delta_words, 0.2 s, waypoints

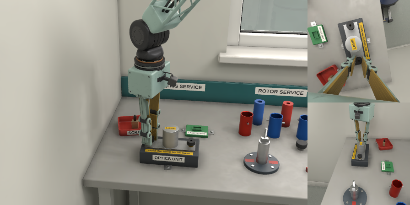R -14 668 1078, 0 100 0, -48 0 -88, 25. Base. Camera 745, 0 46 89, 100 0 0

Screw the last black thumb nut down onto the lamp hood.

R ccw 2 close 8 B500500500
